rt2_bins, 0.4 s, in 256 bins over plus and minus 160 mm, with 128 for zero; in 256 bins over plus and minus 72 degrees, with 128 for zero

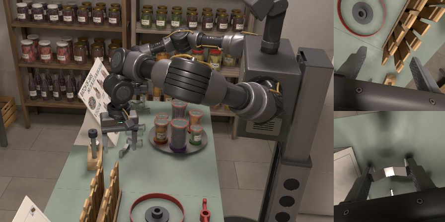R 633 -390 22, 0 0 -100, -97 -23 0, 62. L 501 390 301, 0 0 -100, 92 39 0, 77. Base. Camera 223 1322 993, 12 -86 -50, -99 -16 4

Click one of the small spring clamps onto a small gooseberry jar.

0 109 151 158 128 128 149 133 128 128 128 128 128 128 77 128 128 128
